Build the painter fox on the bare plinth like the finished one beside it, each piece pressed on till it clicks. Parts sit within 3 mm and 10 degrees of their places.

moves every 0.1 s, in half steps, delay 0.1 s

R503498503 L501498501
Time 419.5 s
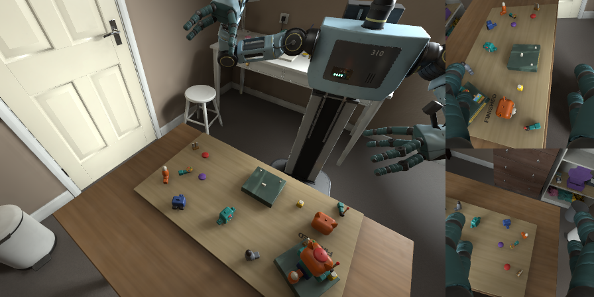C545 R494543403459551425409481537112t519434631i519566631m481566631r481434631e510581481 L599587340420555524540519589112t519566631i519434631m481434631r481566631e694601361

B504498497
B513493490
R499500499 B525486481
L494504497 B536479472
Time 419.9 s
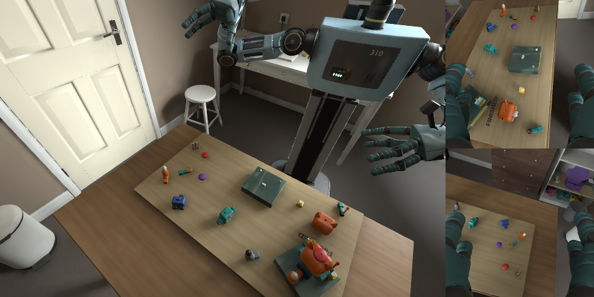C545 R492542405457551425410481539112t519434631i519566631m481566631r481434631e508581481 L595586338421555525542520589112t519566631i519434631m481434631r481566631e691601359

B545473466
B549471462
B550471462
B546473464
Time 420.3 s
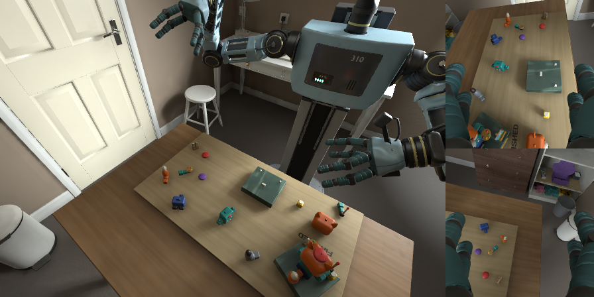C545 R463543406449552431415482549112t519434631i519566631m481566631r481434631e490581482 L558588329425556535552519583112t519566631i519434631m481434631r481566631e657601338

B539477469
L508496503 B529483477
B518490486
hold
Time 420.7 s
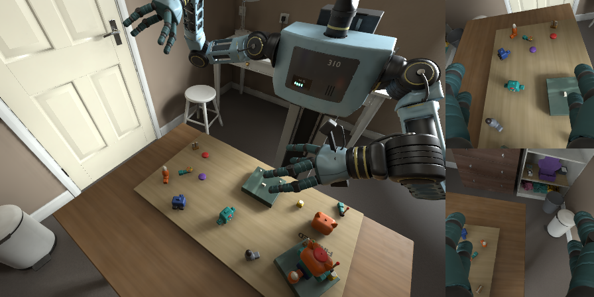C545 R447543410444551435419482555112t519434631i519566631m481566631r481434631e479581483 L537587326427556540558519579112t519566631i519434631m481434631r481566631e636601327

hold
hold
hold
hold
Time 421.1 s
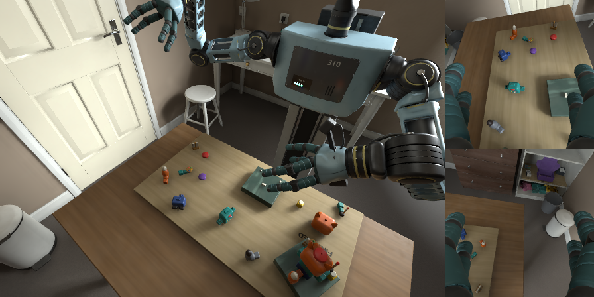C545 R450542410444551435419481555112t519434631i519566631m481566631r481434631e479581483 L539587326427555540558520579112t519566631i519434631m481434631r481566631e636601327

hold
hold
hold
hold
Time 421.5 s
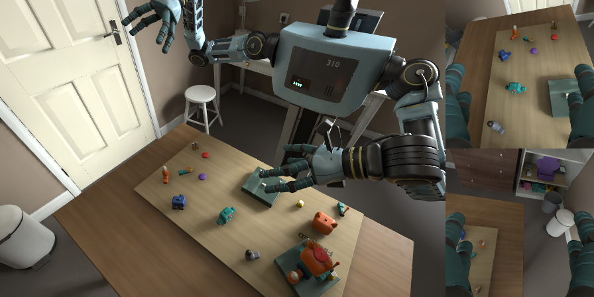C545 R448543410444551435419482555112t519434631i519566631m481566631r481434631e479581483 L537587326427556540558519579112t519566631i519434631m481434631r481566631e635601327

E513503
E537509
E559514
E564515
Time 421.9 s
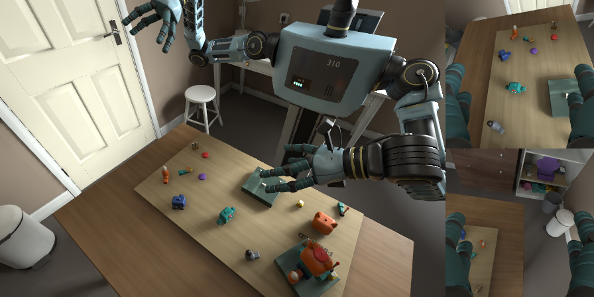C545 R448543410444551435419482555112t519434631i519566631m481566631r481434631e479581483 L537587326427556540558519579112t519566631i519434631m481434631r481566631e635601327

E548511
hold
hold
hold
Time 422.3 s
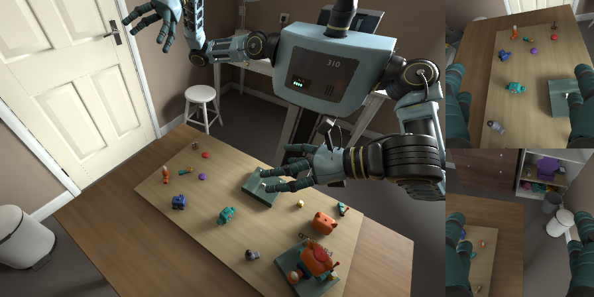C545 R448543410444551435419481555112t519434631i519566631m481566631r481434631e479581483 L537587326427556540558519579112t519566631i519434631m481434631r481566631e635601327

hold
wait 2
R507518499500502497500t500504500i500496500m500496500r500504500 L515516509499500496500t500495500i500505500m500505500r500495500
R514542499502504493500t500512500i500488500m500488500r500512500 L530536514498500491500t500488500i500512500m500512500r500488500
R525576495506508485500t500512500 L550566526493500482500t500488500i500512500m500512500r500488500
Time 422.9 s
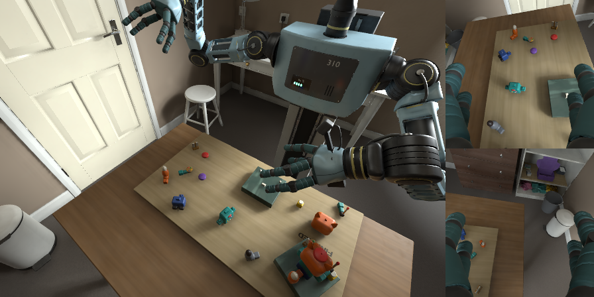C545 R449545410444552435419482556111t519437631i519563631m481563631r481437631e480584483 L538588326428557540558519579110t519563631i519437631m481437631r481563631e637602328

R532600492508510478500t500511500i500489500m500489500r500511500 L566592534490500472500t500489500i500511500m500511500r500489500
R532622489513516471500t500511500i500489500m500489500r500511500e528548516 L575610542485500460500t500489500i500511500m500511500r500489500
R530636486513520466500t500511500i500489500m500489500r500511500e532540520 L581622545485500453500t500489500i500511500m500511500r500489500
R526644484517524460500t500511500i500490500m500490500r500510500e528522528 L581626545484502449500t500489500i500511500m500511500r500489500
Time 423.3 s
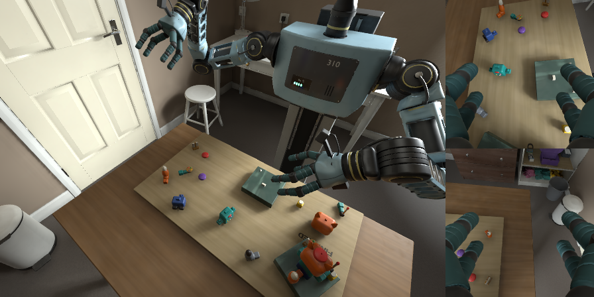C545 R453559409447560440420488559084t519451631i519551632m481551632r481449632e483591482 L547602331436568536560515579084t519549631i519449631m481449631r481551631e646603330

R522648482518528459500t500509500i500490500m500490500r500510500e521502532 L578628545484502449500t500491500i500511500m500511500r500489500
R524648483521530459500t500504500i500496500m500496500r500504500e513490528 L571624540485500453500t500496500i500504500m500504500r500496500
R531646485521532459500t500503500i500496500m500496500r500504500 L562614535487500462500t500497500i500504500m500504500r500496500
R539644491521532462500t500501500i500499500m500499500r500501500 L546590524491500474500t500497499i500505499m500505499r500495499
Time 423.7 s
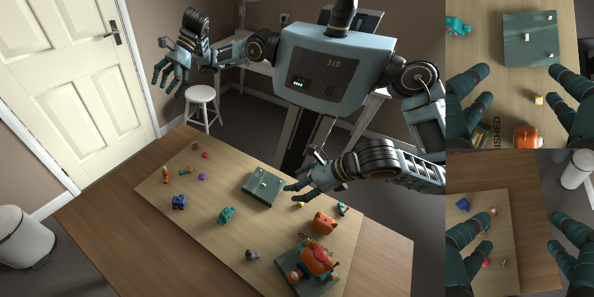C545 R456585406454576455429499571062t519462631i519540632m481540632r481460632e487593487 L561624338458586529563505578061t519538631i519461631m481461631r481539631e655604332

R547642498522534464500t500509498i500487498m500487498r500513498 L530566514494500484500t500489499i500517498m500517498r500483498
R551642499522532469500t500501500i500497500m500497500r500503500 L516538507t500496499i500506499m500506499r500494499
R550638501520530474500t500508499i500486498m500486498r500514498 Lt500503500i500497500m500497500r500503500
R544630500518524478500t500497500i500503500m500503500r500497500
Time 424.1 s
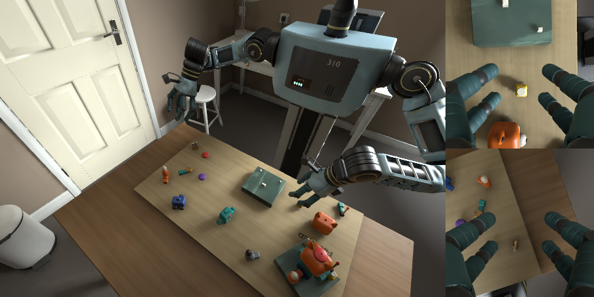C545 R465613405466591476447503585050t519467631i519533631m481533631r481467631e487592489 L567637341469592525563500578044t519531630i519471630m481471630r481529630e658604335

R534616501514520483500e498514488 L501500502
R523590499510514487500
R514564499506510492500
R507536499
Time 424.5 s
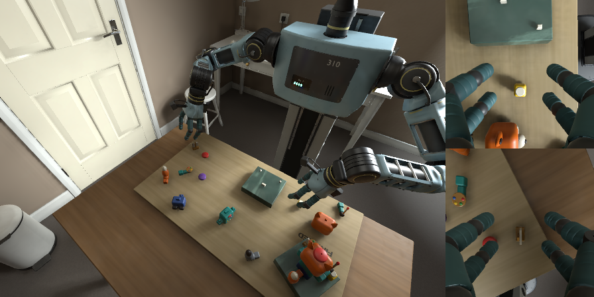C545 R470632405473595487457500590054t519465631i519535631m481535631r481465631e487594487 L567638341469592525563500578056t519536631i519464631m481464631r481536631e658605335

hold
hold
hold
hold
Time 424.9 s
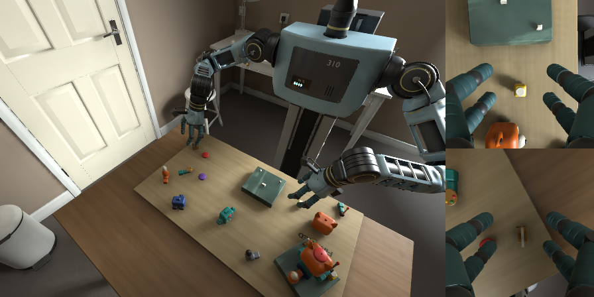C545 R470635404473596488458500591055t519465631i519536631m481536631r481464631e487595487 L567638341469592525563500578056t519536631i519464631m481464631r481536631e658605335

hold
hold
R504496502
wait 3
R501516504500498500500t500506500i500494500m500494500r500506500
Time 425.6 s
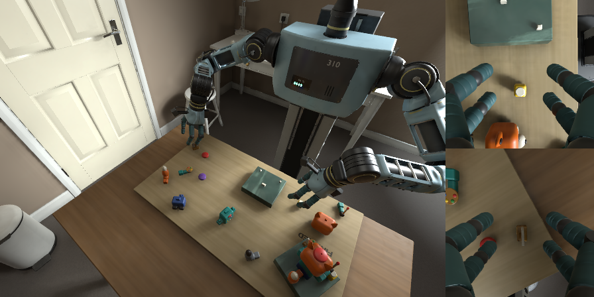C545 R471635405473596488458500591055t519465631i519536631m481536631r481464631e487595487 L567638341469592525563500578056t519536631i519464631m481464631r481536631e658605335

R502534506500496500500t500512500i500488500m500488500r500512500
R502546506500496500500t500512500i500488500m500488500r500512500
R503546503498496501500t500501500i500498500m500498500r500502500
R501540502498496501500t500508498i500487497m500487497r500513497
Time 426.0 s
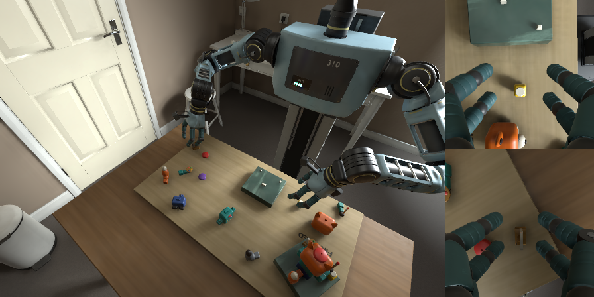C545 R471640405474596488457500590034t519476631i519526631m481526631r481474631e488595488 L567638341469592525563500578056t519536631i519464631m481464631r481536631e658605335

R501532502t500504500i500495500m500495500r500505500
R501518502t500510498i500485496m500485496r500515496
R501508502t500500501i500501501m500501501r500499501
hold
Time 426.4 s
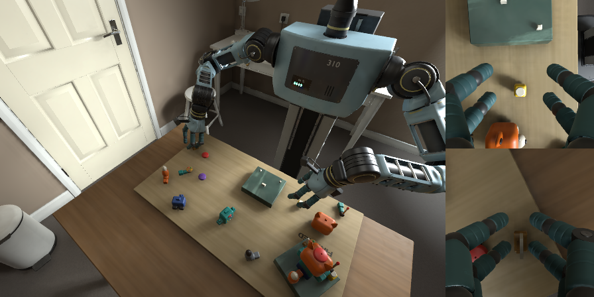C545 R471646405474596487455500589018t519482629i519516629m481516629r481484629e490596489 L567638341469592525563500578056t519536631i519464631m481464631r481536631e658605335

hold
hold
hold
Rm500488498r500512498
Rm500484494r500516494
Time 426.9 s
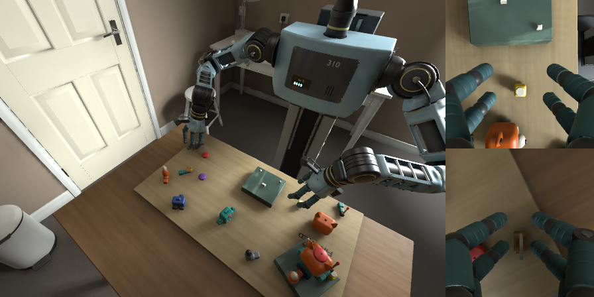C545 R471646405474596487455500589025t519479631i519521631m481520631r481480631e490596489 L567638341469592525563500578056t519536631i519464631m481464631r481536631e658605335

Rm500484494r500516494
Rm500485492r500515492
Rm500485492r500515492
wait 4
R507484499500502500500
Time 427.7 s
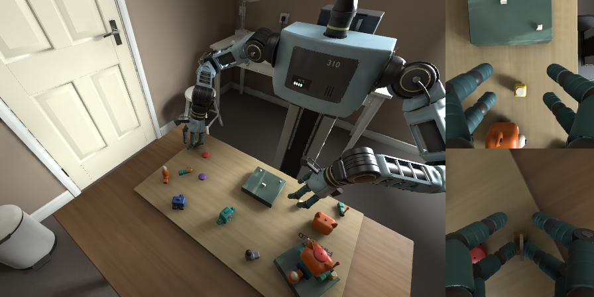C545 R471646405474596487455500589025t519479631i519521631m481509627r481491627e490596489 L567638341469592525563500578056t519536631i519464631m481464631r481536631e658605335

R516468494500506500500e497508487
R539454481500516500500e492522465
R566452467500528500500e481526438
R594458454500542500500e474536405
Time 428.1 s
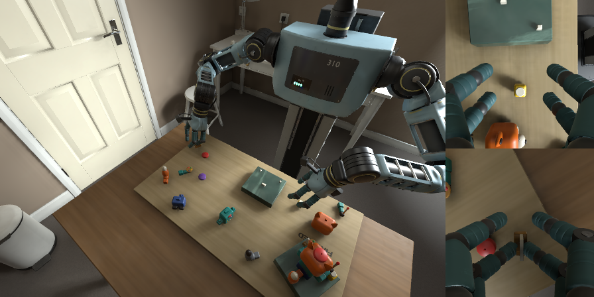C545 R474641403473596488460500592025t519479631i519521631m481509627r481491627e489597487 L567638341469592525563500578056t519536631i519464631m481464631r481536631e658605335

R609466447502550499500e476544380 L503500500
R611472446500554500500e478534368
R606476447500552500500e459488365
R606482449500556500500e446444358
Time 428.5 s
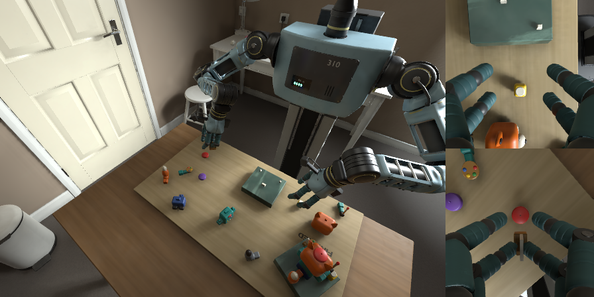C545 R494635394471596497491500600025t519479631i519521631m481509627r481491627e484603464 L567638341469592525563500578056t519536631i519464631m481464631r481536631e658604335

R607486451502560499500e450422347
R614490450502566499500e472424337
R622492447502568499500e502438333
R626496443502566499500e530456338
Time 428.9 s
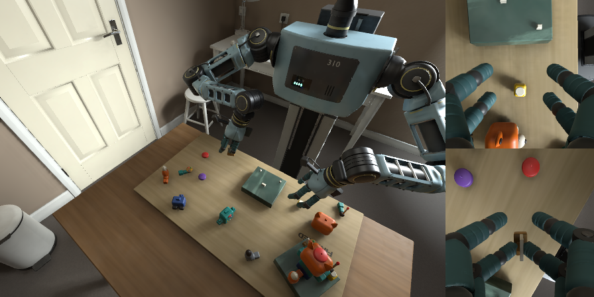C545 R510633386471595506522500597025t519479631i519521631m481509627r481491627e478594444 L567638341469592525563500578056t519536631i519464631m481464631r481536631e658604335

R626498443502558499500e550468353
R613502449500546497500e553468379
R594508457499536498500e549468405
R567514471499524498500e535474438
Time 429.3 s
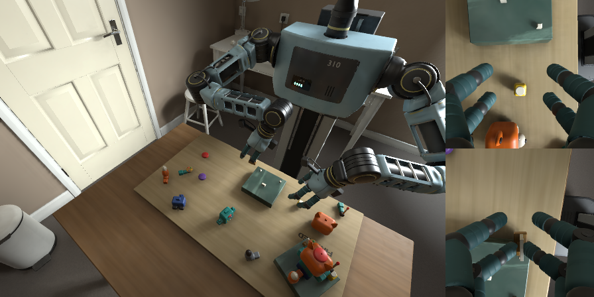C545 R530633377474595516552500585025t519479631i519521631m481509627r481491627e484588418 L567638341469592525563500578056t519536631i519464631m481464631r481536631e658605335

R540518483e522484464
R521516494e510492484
hold
R503502500499502498500
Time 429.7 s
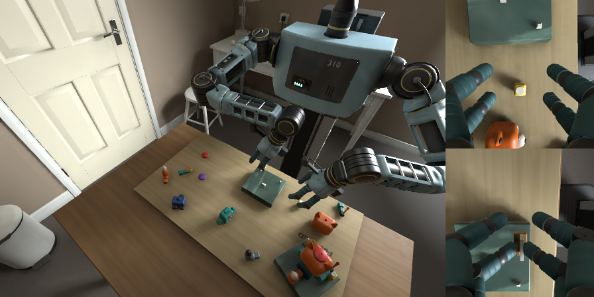C545 R537636373475595517558500581025t519479631i519521631m481509627r481491627e489584410 L567638341469592525563500578056t519536631i519464631m481464631r481536631e658605335

R501500502
hold
hold
R496502501502502499500 L500516503499502498500t500489500i500510500m500510500r500490500
R493506501e494490502 L499534506499504498500t500492500i500512499m500512499r500488499
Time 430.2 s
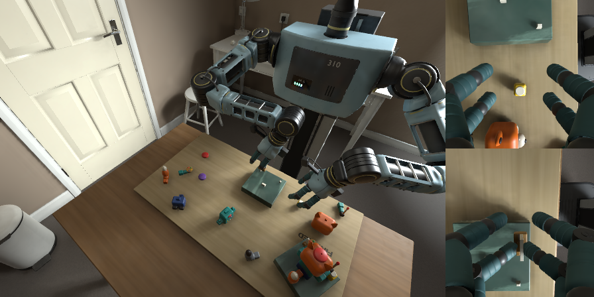C545 R537636373476595517559500581025t519479631i519521631m481509627r481491627e489584410 L567638341469592525563500578055t519536631i519464631m481464631r481536631e658605335

R493508501500502497500e493482501 L499546506t500497500i500504500m500504500r500496500
R496508501499502498500e494482499 L498546504500504500500t500498500i500502500m500502500r500498500
R498510501e497484497 L500540503t500487497i500518495m500518495r500482495
R501512502e499486496 L500532503t500496500i500503500m500503500r500497500
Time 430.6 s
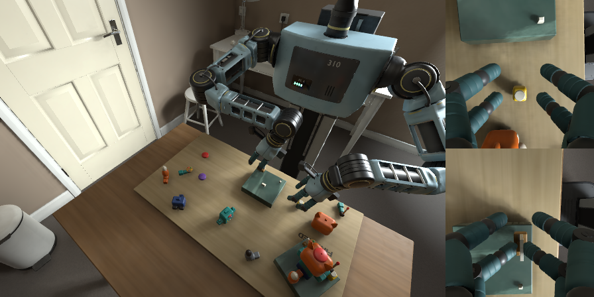C545 R536638373477596518560499580025t519479631i519521631m481509627r481491627e488581410 L567645341471592526565499576039t519528631i519472631m481472631r481527631e658606336

R500514503e499486496 L501520502t500491498i500514497m500514497r500486497
R500514503e499486496 Lt500504501i500493502m500493502r500507502
R498518504e499486496 Lt500504501
R498518504e500492497 Li500492502r500508502
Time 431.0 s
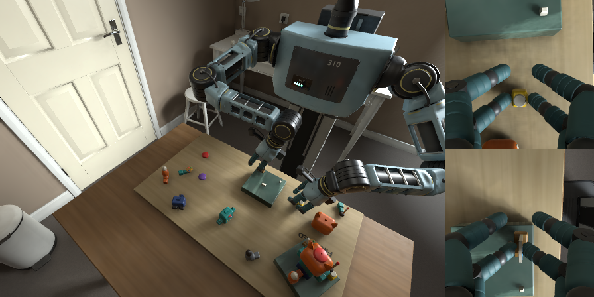C545 R536640373477596518560499580025t519479631i519521631m481508626r481490628e488579409 L567649341471592526565500576025t519522630i519480630m481480630r481520630e659607337

Re500492497 L500498503m500496501
hold
R500500500
R500494500e502484493
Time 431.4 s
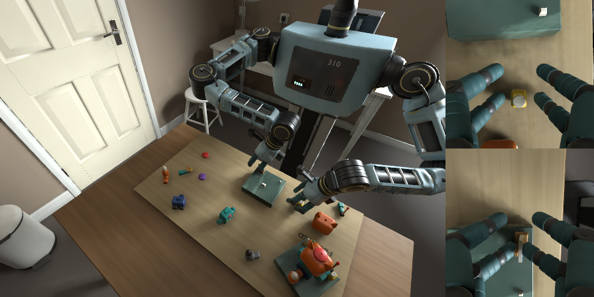C545 R536640373477596518560499580025t519479631i519521631m481508626r481490627e488578409 L567649342471592526565500576034t519525631i519475631m481475631r481525631e659607337

R500492500
R501492502
R501494502
hold
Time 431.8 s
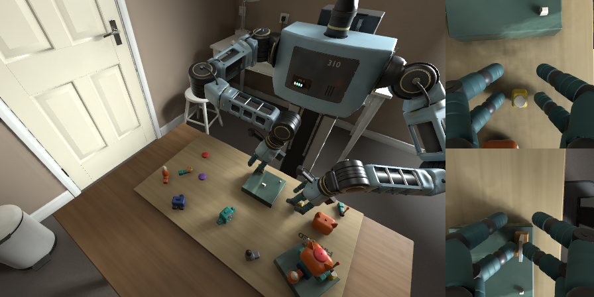C545 R536640373477596518560499580025t519479631i519521631m481509627r481490627e488576408 L567649341471592526565500576034t519525631i519475631m481474631r481525631e659607337

hold
hold
hold
hold
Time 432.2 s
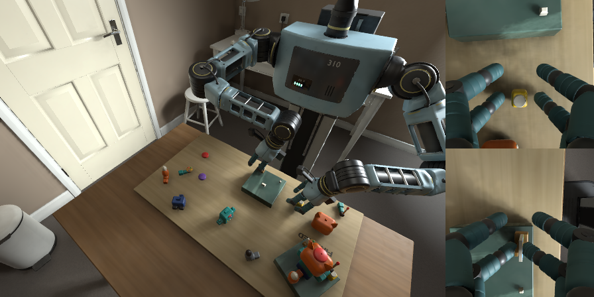C545 R536639373477596518560499580025t519479631i519521631m481509627r481490627e488575408 L567649341471592526565500576034t519525631i519475631m481474631r481525631e659607337

L500498503
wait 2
R500496503
R500490503
R500486503
R500484503
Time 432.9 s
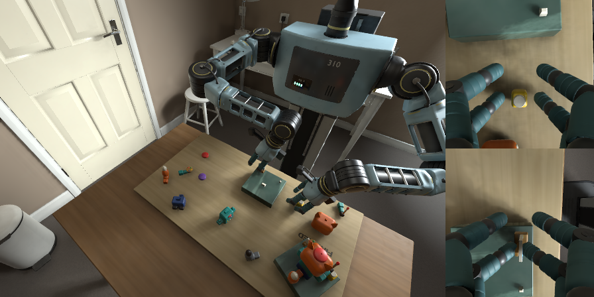C545 R536638373477596518560499580025t519479631i519521631m481509627r481490627e488575408 L567649342471592526565500576034t519525631i519475631m481474631r481525631e659607337

hold
R500494503
hold
hold
R501502504494498502500
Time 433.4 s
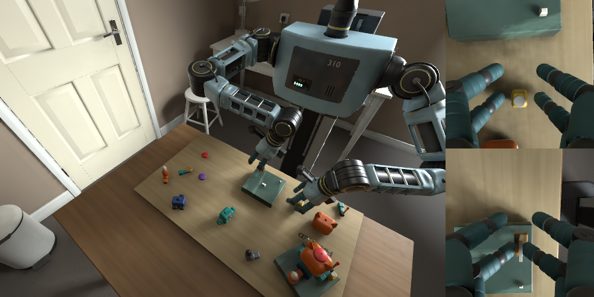C545 R536637373477596518560499580025t519479631i519521631m481509627r481490627e488574408 L567649342471592526565500576034t519525631i519475631m481474631r481525631e659607337

R499504506488496505500
R499508506488496505500
R499508506
R500510503
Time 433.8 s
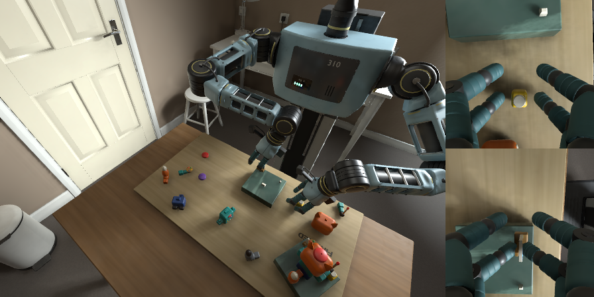C545 R536638373475596513559505581025t519479631i519521631m481509627r481490627e487574409 L567649342471592526565500576034t519525631i519475631m481474631r481525631e659607337

R500512503 L498500501
R500516503
R500518503
R500518503
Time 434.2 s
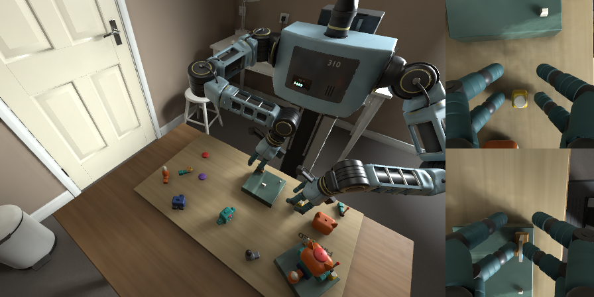C545 R536640374475596512559505581025t519479631i519521631m481509627r481490627e487575409 L567649342471592526565500576034t519525631i519475631m481474631r481525631e659607337

R498516501498500501500
R496516501
R496512501
R497502500
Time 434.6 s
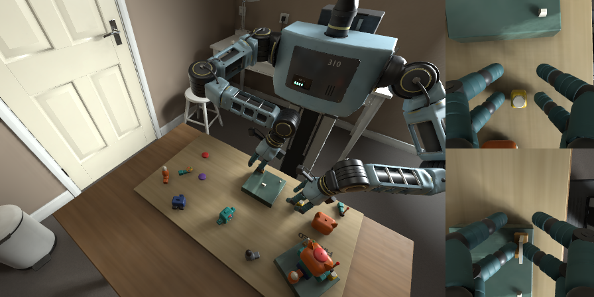C545 R536641374475596511558506581025t519479631i519521631m481509626r481490627e487576409 L567649342470592526565500576034t519525631i519475631m481474631r481525631e658607337

R498492501
R500490500
R500490500 L500498503
Rm500485493r500514493
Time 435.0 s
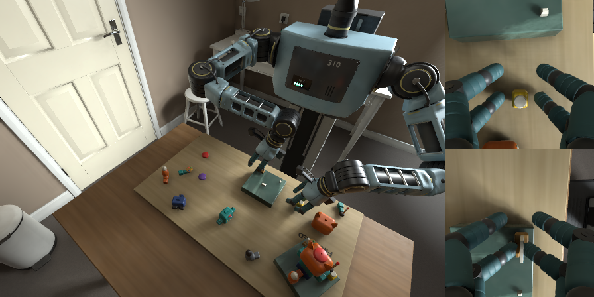C545 R536641374474596512558506581025t519479631i519521631m481510627r481491627e487576409 L567649341471592526565500576034t519525631i519475631m481474631r481525631e658607337

R500492503m500484492r500513493
hold
R501494502
hold
hold
